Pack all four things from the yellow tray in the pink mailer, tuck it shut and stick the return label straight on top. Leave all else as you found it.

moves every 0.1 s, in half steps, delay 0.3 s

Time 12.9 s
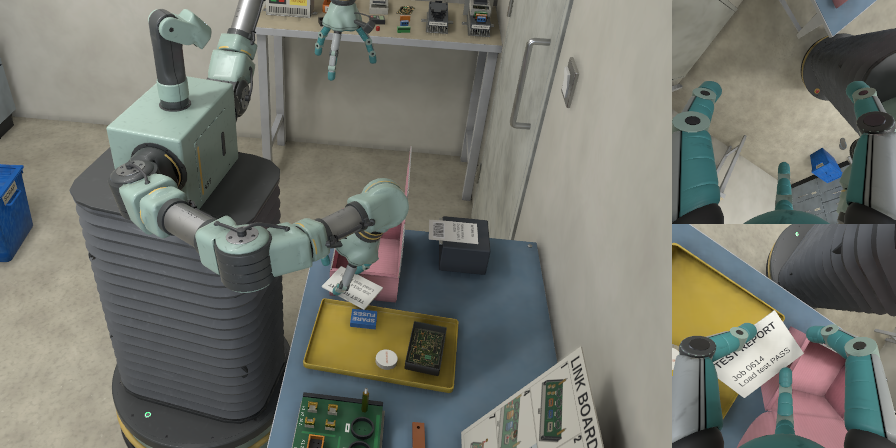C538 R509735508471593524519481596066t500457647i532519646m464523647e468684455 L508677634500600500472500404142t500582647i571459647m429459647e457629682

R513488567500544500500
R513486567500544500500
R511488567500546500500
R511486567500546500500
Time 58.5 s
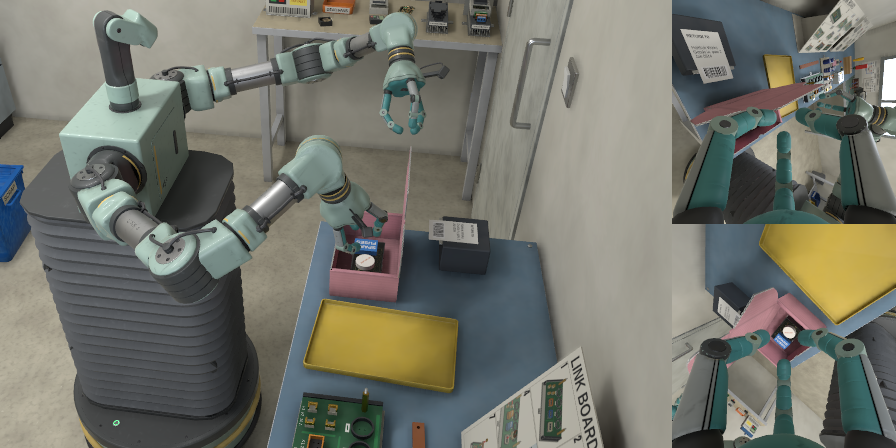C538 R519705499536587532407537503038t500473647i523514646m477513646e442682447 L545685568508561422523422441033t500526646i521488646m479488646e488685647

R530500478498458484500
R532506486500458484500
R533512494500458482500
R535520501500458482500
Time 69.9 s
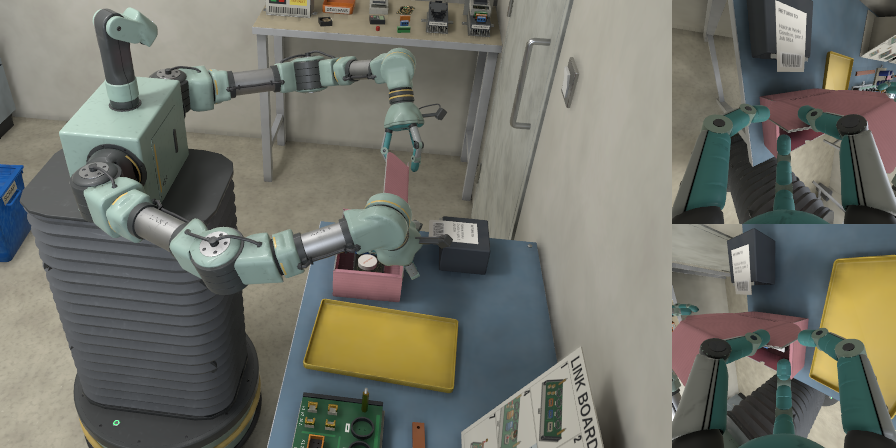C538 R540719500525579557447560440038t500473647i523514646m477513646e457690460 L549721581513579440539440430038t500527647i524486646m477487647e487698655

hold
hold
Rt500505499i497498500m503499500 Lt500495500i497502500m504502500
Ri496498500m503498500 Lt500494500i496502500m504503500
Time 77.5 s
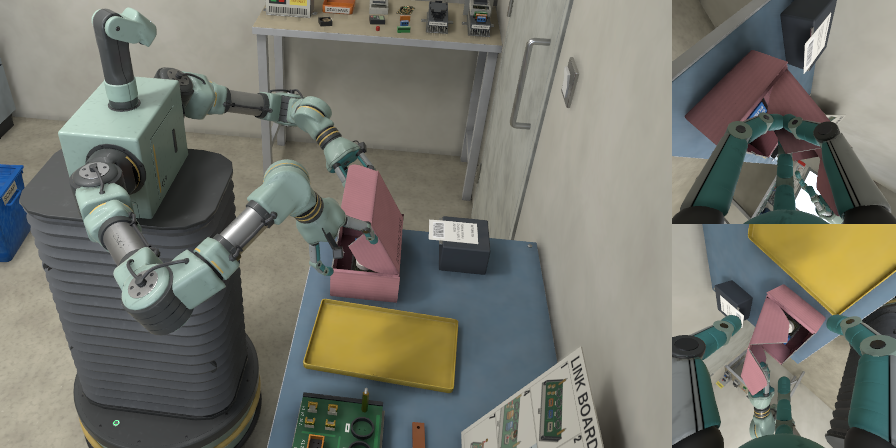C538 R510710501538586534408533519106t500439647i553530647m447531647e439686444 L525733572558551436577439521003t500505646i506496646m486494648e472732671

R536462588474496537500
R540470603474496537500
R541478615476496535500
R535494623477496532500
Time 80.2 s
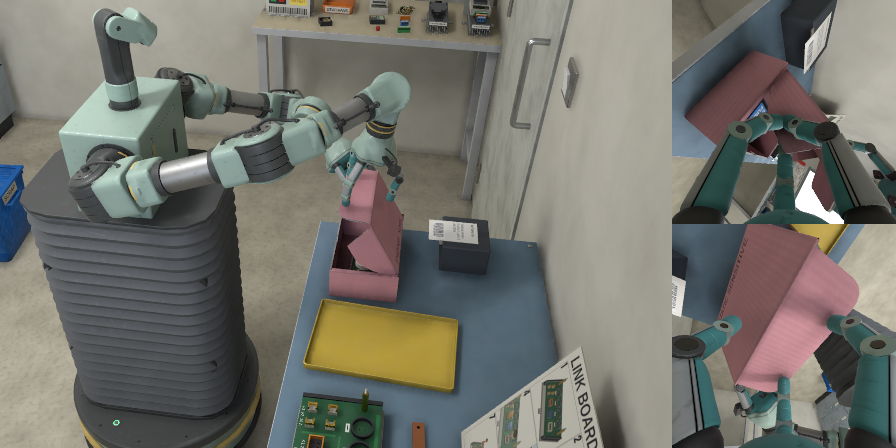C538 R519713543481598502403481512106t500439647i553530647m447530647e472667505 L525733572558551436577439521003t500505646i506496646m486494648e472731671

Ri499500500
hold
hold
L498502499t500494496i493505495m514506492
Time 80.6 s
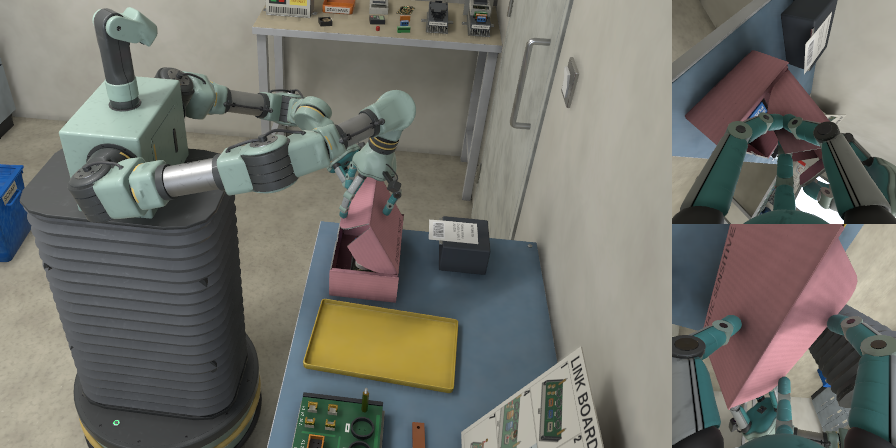C538 R519719544476597503404476512107t500439647i553531646m447531647e473670506 L525733572558551436577439521003t500505646i506496646m486494648e472732671

R498500499 Lt500505499i503500499m505501496
Rm500499500 L496502499t500517500i514493501m495495498
L496502501t500517500i517491501m491492499
Ri499499501 L494500501t500517501m490492500
Ri499498501 L494500501m493495500
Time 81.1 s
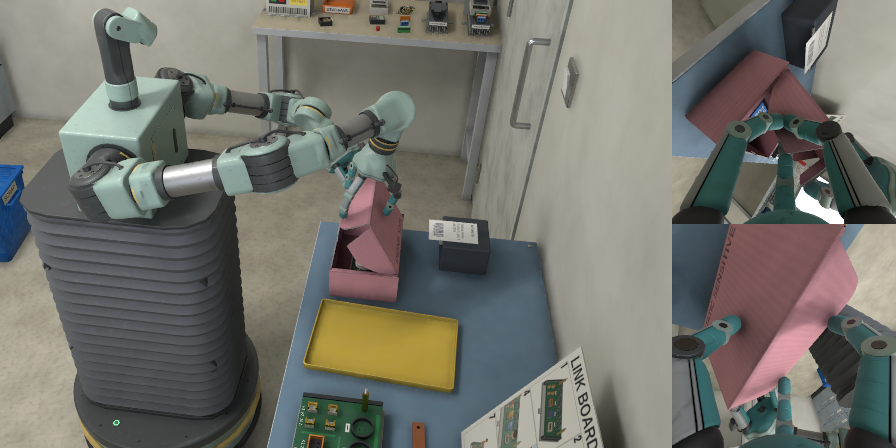C538 R519719543476597503404476512107t500439647i553531646m447531647e473670506 L525733572557551436577439521008t500510646i509495645m485493647e472732671

Rm500498500 L494500500m497498500
Rt500501500 L492500502
L478504512
L464506530
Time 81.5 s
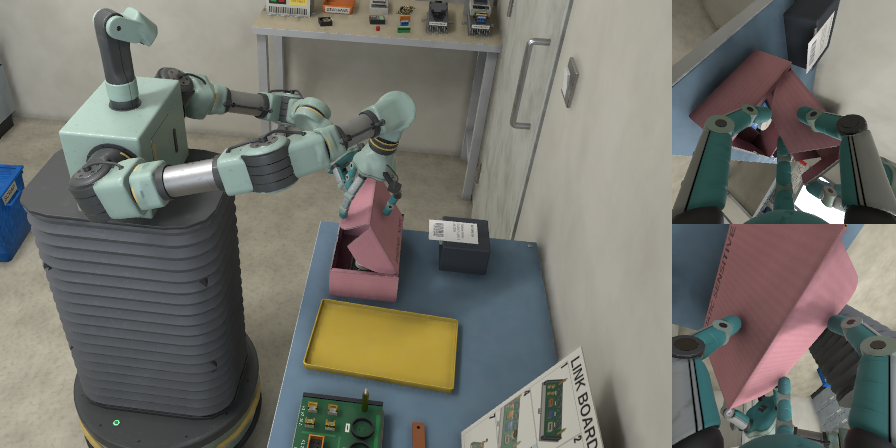C538 R519719544476597503404476512107t500439647i553531647m447531647e473670506 L524734573557551436577439520038t500527647i523487646m476486647e471732672

L461490557503502497500
R496502499i498498500 L472466577504506491500
R494512500499500496500 L496452567510514481500m501501500
R490526500500500492500 L520452540512520474500
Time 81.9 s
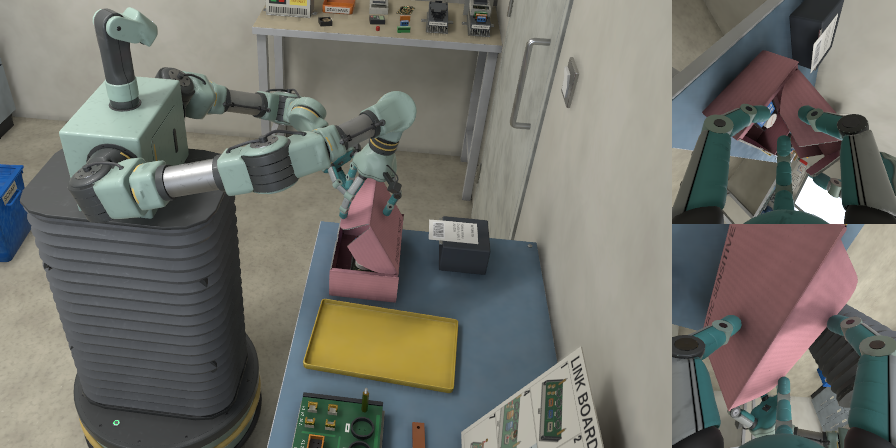C538 R519719544476597503404476512106t500439647i553531647m447530647e473670506 L520735578557551436577439520038t500527647i523487646m476486647e467732677

R488538501500502490500 L538456513515524469500
R489542499500502485500 L546460501517524467500
R489544499498500484500t500502500i499497500e503542462 L547460497517524467500
R491542498498500482500 L547462497517524467500
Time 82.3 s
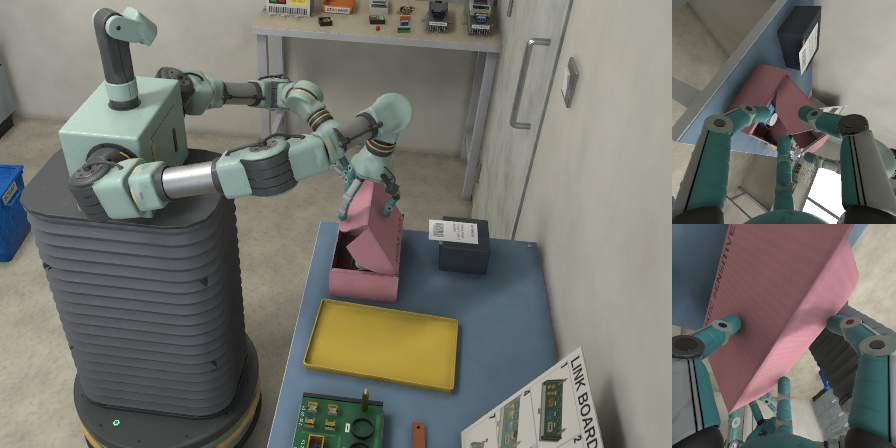C538 R518722544480598502403480512107t500438646i552531647m447531647e473672502 L522727587557548433569428508038t500527647i523487646m477487646e463726686

R494544500498500482500 L545464497517526467500
R498542499500500482500 L544468495516526465500
R500532498t500503501m501498500 L541474492516524465500
Rt500504501i500496500 L538480488517524467500
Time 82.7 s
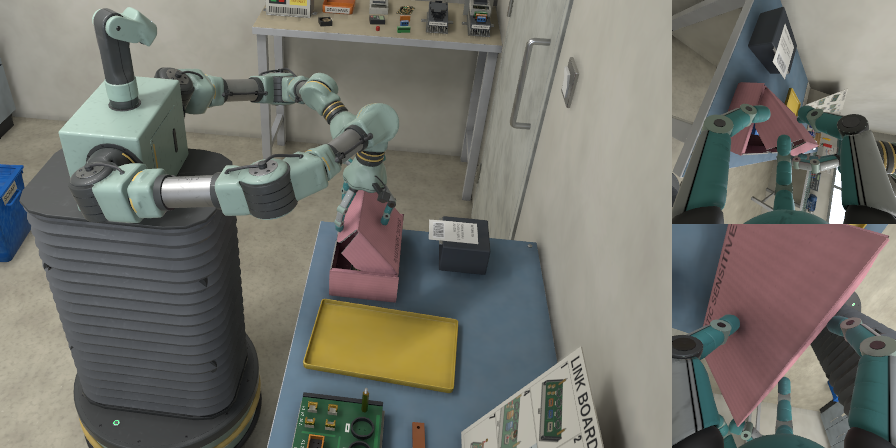C538 R518729544491600501401491513107t500438646i552531647m447531647e473678494 L530720587556543429553416491037t500527647i523487646m477487646e466722685

R500506498500500500500m501497500 L536486487517524467500
L532490486517524467500
L529498483517524467500
Rt500504501 L526502479516526465500
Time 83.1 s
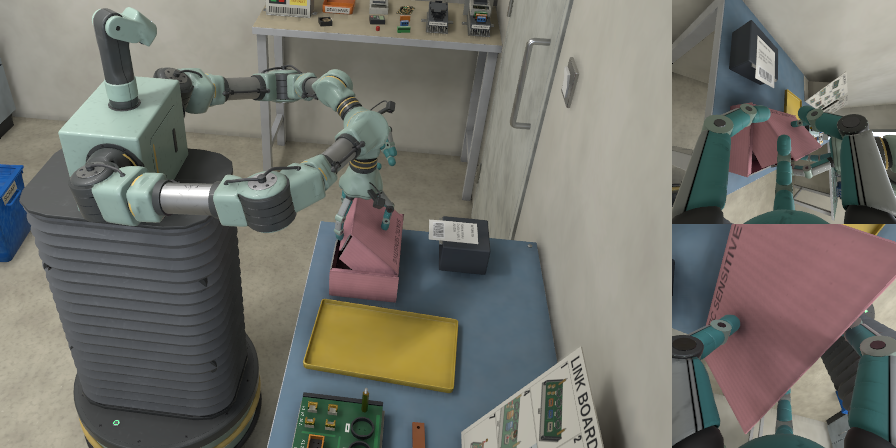C538 R518733544497600501401497513107t500438646i553531647m447531646e473681492 L538716585553539425532408475037t500527647i523487646m477487646e468719683

L523508478516526465500
L520512474517526467500
Rm500497500 L520516472517524467500
L517520471517524467500
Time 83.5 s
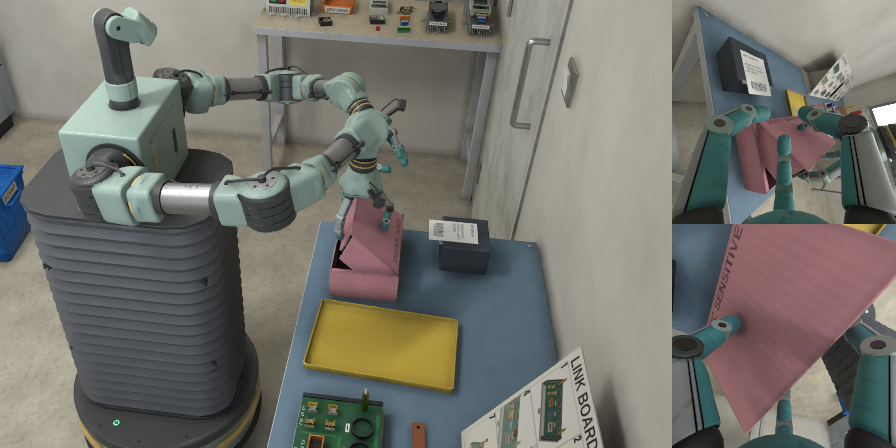C538 R518733544497600501401497513106t500438647i553531647m447531646e473681492 L543717582548535420507407463037t500527647i523487646m477487646e471719679

Rt500504500 L515524469516524465500
L515526468517524467500
L515526468517524467500
Rt500504501i500496500 L515526468517524467500
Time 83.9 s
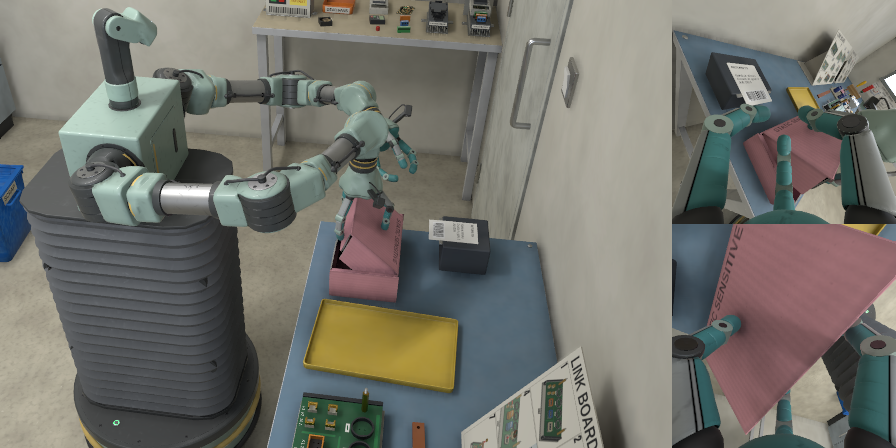C538 R518733544497600501401497513106t500439647i553531647m447530646e473681492 L546721577543534416482412455037t500527647i523487646m477487646e474720675

L513528468516526465500
L513530470516526465500
L516534471517526467500
L516540473517524467500
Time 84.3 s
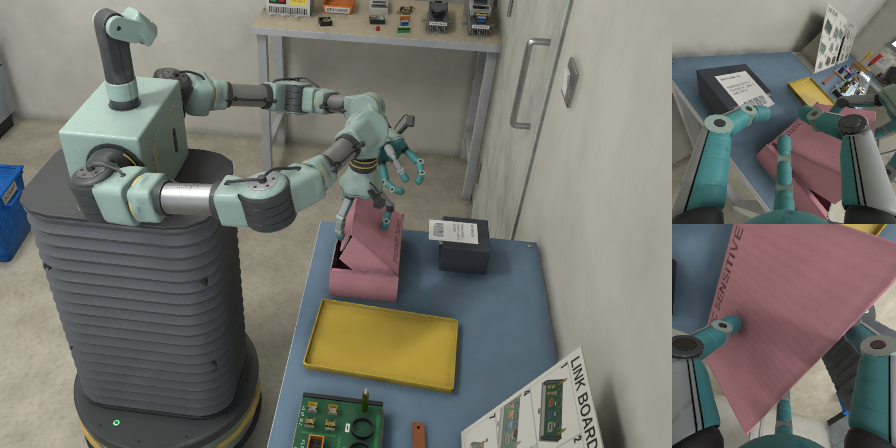C538 R518733544497600501401497513106t500439646i553530647m447530646e473681492 L549726571537534414458423452037t500527647i523487646m477487646e477722669

L519552477518524467500
Ri500497500m500498501 L518562483517524467500
L520564489515522469500
L515558494511518477500
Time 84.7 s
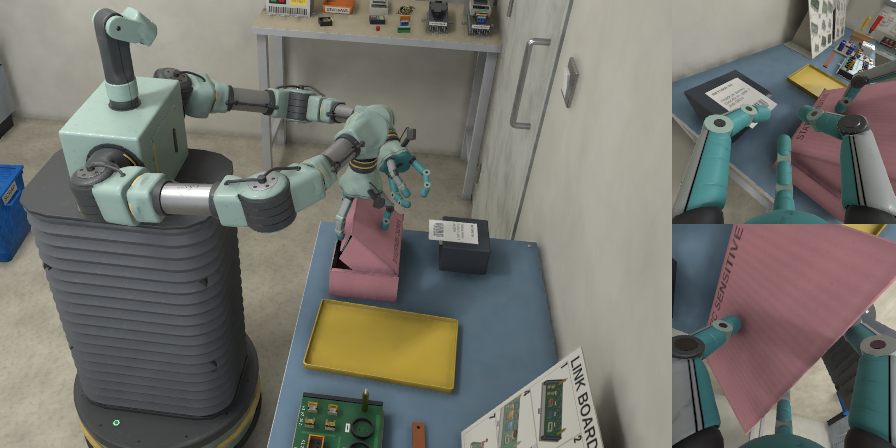C538 R518733544497600501401497513106t500439647i553530647m447530646e473681492 L552733566531536412436439453037t500527647i523487646m477487646e480725662

L509538496506510484500
Rm500499500 L501518498504504493500
Rt500504501
hold
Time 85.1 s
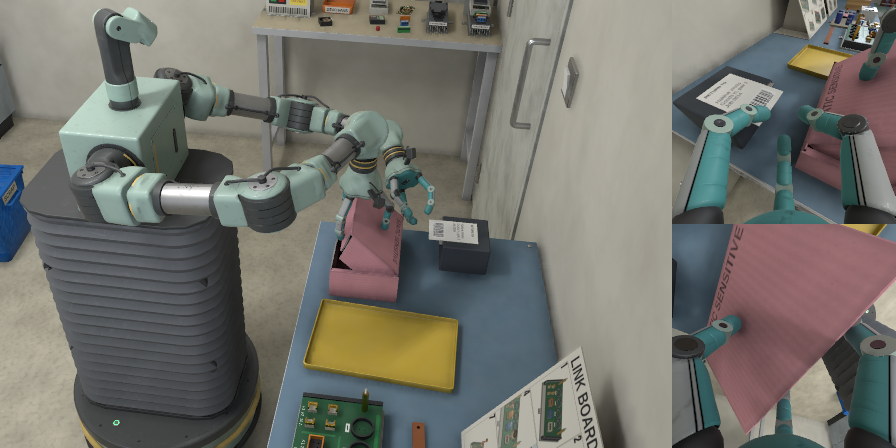C538 R518733544497600501401497513106t500439647i553530647m447530647e473681491 L555744565526537411423453458037t500527647i523487646m477487646e481729656

hold
Rm500499499
hold
Ri500498500 L500496498
L499496496
Rt500504500
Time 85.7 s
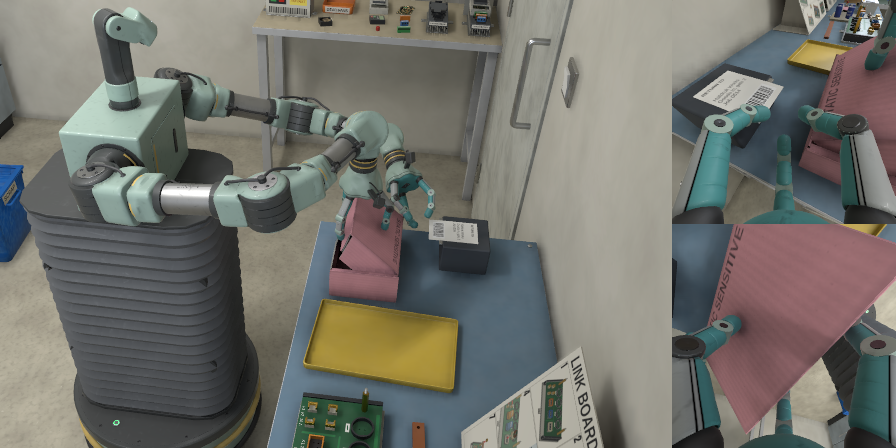C538 R518733544497600501401497513106t500439647i553530647m447530646e473681491 L555745565526538411422454457037t500527647i523487646m477487646e481729656

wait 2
R496506499
R493508498500500500500
R491514498500500498500m500499501
R489516499499500496500
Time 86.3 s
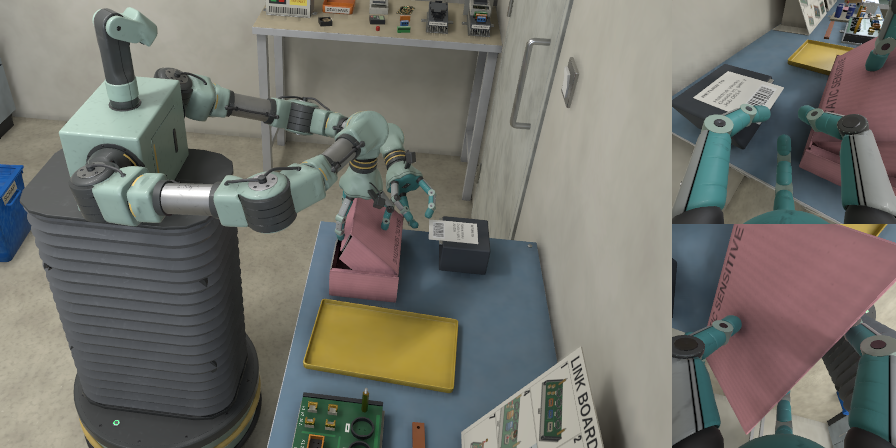C538 R518733544497600501401497513106t500439646i553530646m447530646e473681492 L555745565526538411422454457037t500527647i523487646m477487646e481729655

R489518499
R491518498499500496500
R491518498499500494500m501498500
R489518499499500494500
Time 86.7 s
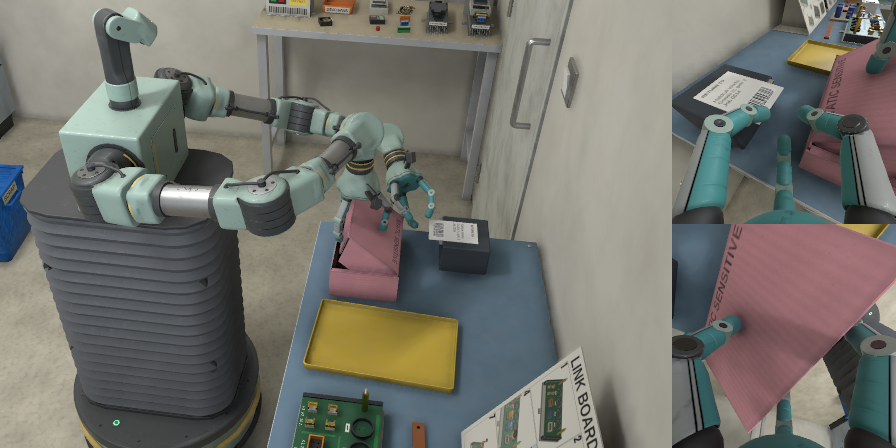C538 R517734544501600500401501513106t500439646i553531646m447531647e472683490 L555745565526538411422454457037t500527647i523487646m477487646e481729655

R491518498499500494500
R491518498499500494500t500503501
R491520498498500492500
R491520498498500492500
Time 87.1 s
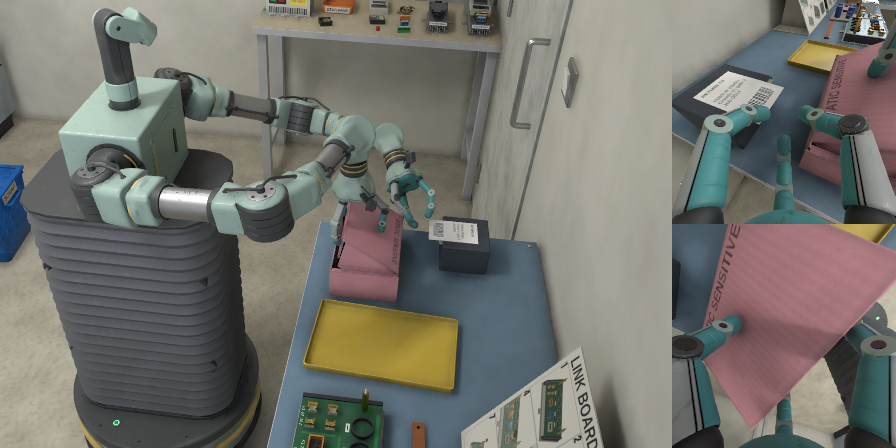C538 R516737544507600499401507513106t500440646i553531646m447531647e472684487 L555745565526538411422454457037t500527647i523487646m477487646e481729655

R493520498500500492500
R493520498500500494500
R496516499499500496500
hold
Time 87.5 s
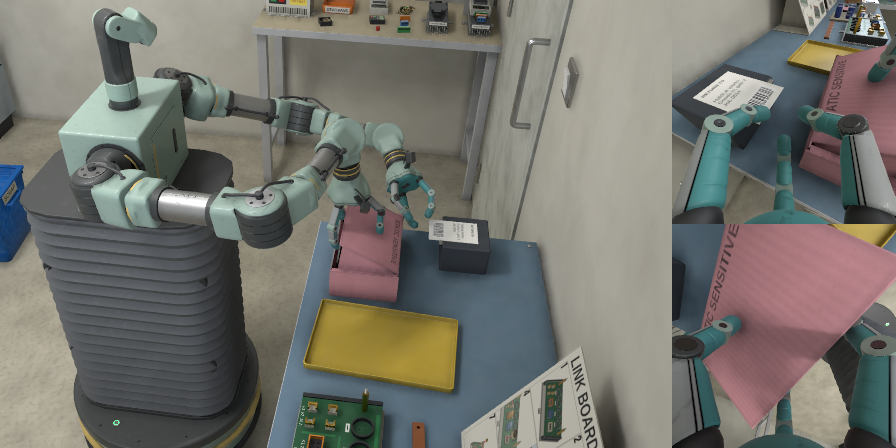C538 R516739544514599498402514513106t500439646i553531646m447531647e471686485 L555745565526538411422454457037t500527647i523487646m477487646e481729655

R498508499
Rm501498499
hold
hold
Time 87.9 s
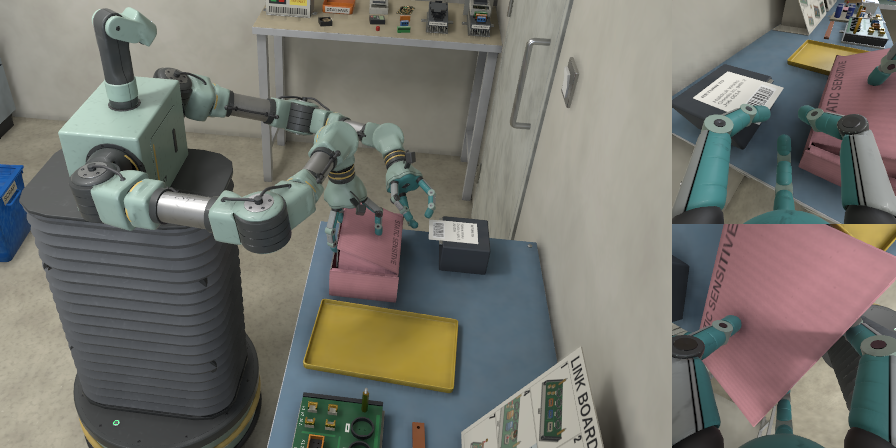C538 R515740544518598498402518512106t500439646i553531646m447531647e471687484 L555745565526538411422454457037t500527647i523487646m477487646e481729655

R499506496500500510500t500503501
R501504496503500520500
R501504498503500528500i499497501
R501502498503500530500t500503501m500498501
R500502498504500532500
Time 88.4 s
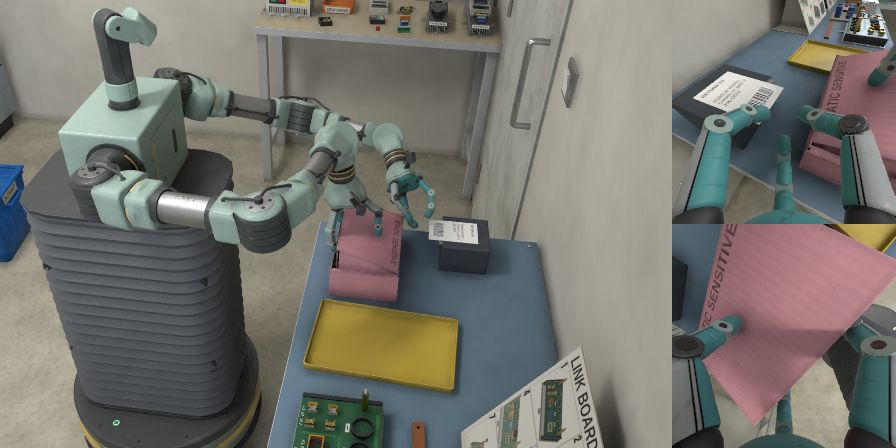C538 R515740544514599498402515512106t500439647i553531646m448531646e471687485 L555745565526538411422454457037t500527647i523487646m477487646e481729655

R498504499504500532500i499496500
R497510497504500532500i499495500
R497516497503500530500m501496501
R497518497502500524500
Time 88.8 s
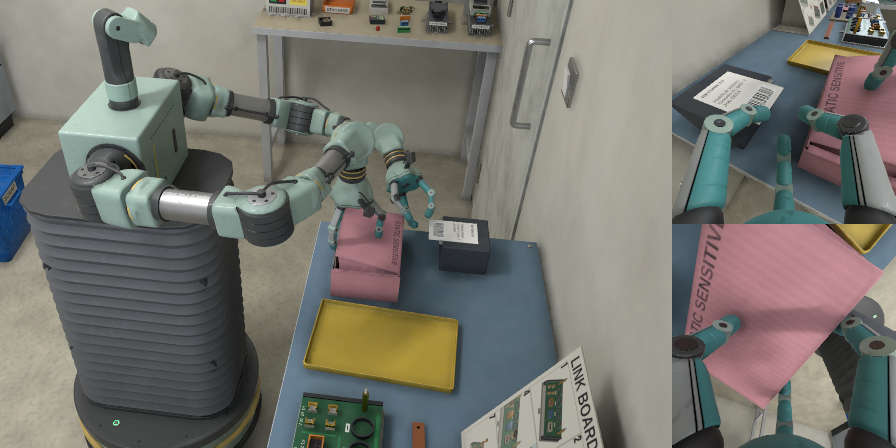C538 R515740544499600500401499513108t500438647i553532647m447532647e473686489 L555744565526538411422454457037t500527647i523487646m477487646e481729655

Rt500505501i500499500m500499500
Ri500502500m500501500
Ri500503499m500502499
Rt500504500
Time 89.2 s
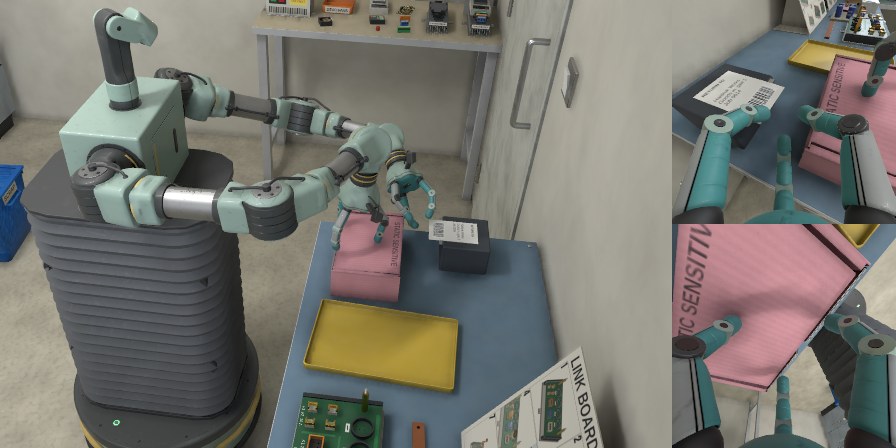C538 R515741544487599502402487513104t500439647i553527647m448528647e474686492 L555745565526538411422454457037t500527647i523487646m477487646e481729655

Rt500503500i502502499m498502499
R495492497t500501500i503502500m497502500 L508498498
R497468497 L521498495498498500500
R516446480500500500500t500500501 L531498492
R541432459500500492500t500497500 L534500489
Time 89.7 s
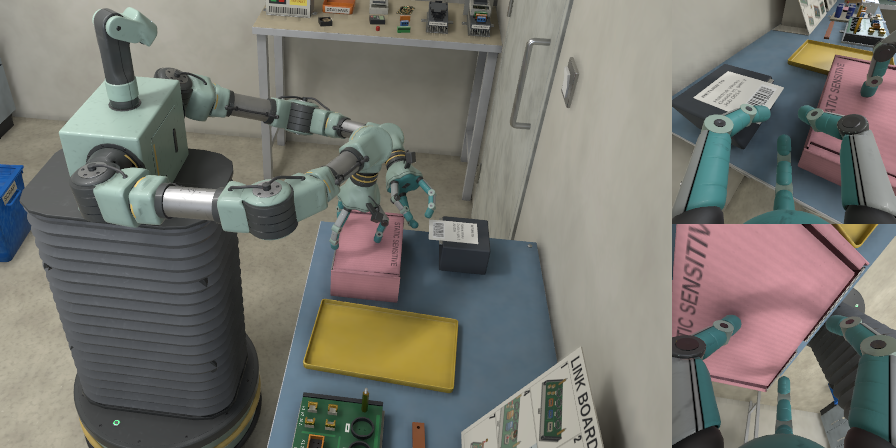C538 R515741544487599502402487513106t500439647i553530646m447531646e474686492 L555745565526538411422454457037t500527647i523487646m477487646e481729655

R563436437498500484500 L533500492500500498500
R574446426498500482500t500498499 L531500490
R571458431498500482500 L521500493
R560468442498500484500 L509498496
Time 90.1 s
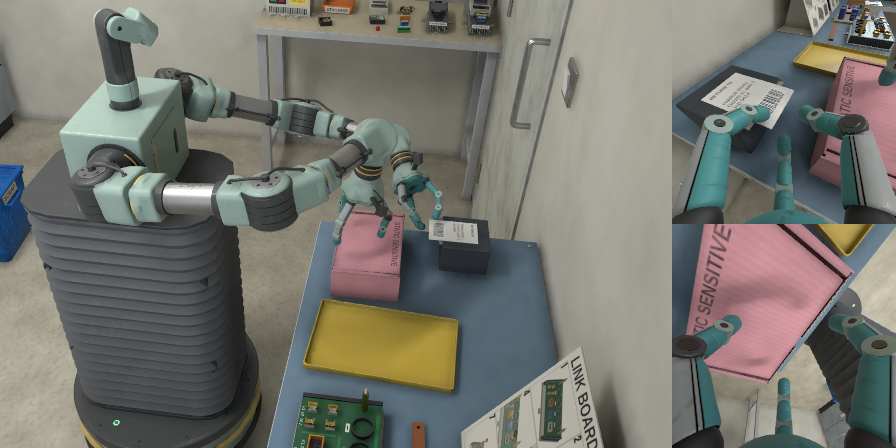C538 R519732540488599501401488513110t500438647i555531647m445532647e472678493 L561745563527537411423453457037t500527647i523487646m477487646e483727649

R538476462
R516486482499500494500
R502494493
hold
